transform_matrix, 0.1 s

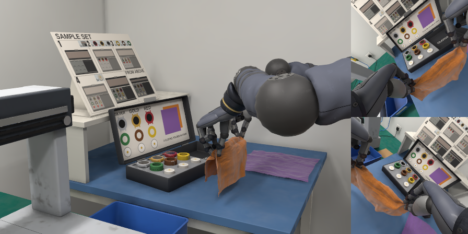R 670 30 153, -2 6 -100, 92 40 0, 0, tips 14 37 126, 24 49 125, 7 51 126, -10 43 56, -22 42 51. L 615 214 147, 1 -7 -100, -99 -12 0, 0, tips 14 -40 125, 24 -50 125, 6 -52 125, -10 -43 56, -22 -42 51. Base. Camera 27 961 432, 69 -70 -20, -71 -70 0
right matrix: -0.396 0.918 -0.025 0.670 0.916 0.396 0.062 0.030 0.067 0.002 -0.998 0.153; gripper: 0.000; thumb: 0.014 0.037 0.126; index: 0.024 0.049 0.125; middle: 0.007 0.051 0.126; ring: -0.010 0.043 0.056; little: -0.022 0.042 0.051
left matrix: 0.120 -0.993 0.007 0.615 -0.990 -0.121 -0.068 0.214 0.068 0.001 -0.998 0.147; gripper: 0.000; thumb: 0.014 -0.040 0.125; index: 0.024 -0.050 0.125; middle: 0.006 -0.052 0.125; ring: -0.010 -0.043 0.056; little: -0.022 -0.042 0.051
base: 0.000 0.000 0.000

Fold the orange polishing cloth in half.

right matrix: -0.395 0.918 -0.025 0.670 0.916 0.396 0.062 0.030 0.067 0.002 -0.998 0.153; thumb: 0.020 0.077 0.105; index: 0.018 0.032 0.117; middle: 0.004 0.032 0.114; ring: -0.010 0.042 0.056; little: -0.021 0.041 0.051
left matrix: 0.120 -0.993 0.008 0.615 -0.990 -0.120 -0.067 0.214 0.068 0.001 -0.998 0.146; thumb: 0.017 -0.061 0.118; index: 0.021 -0.041 0.122; middle: 0.005 -0.043 0.121; ring: -0.011 -0.044 0.056; little: -0.021 -0.041 0.052
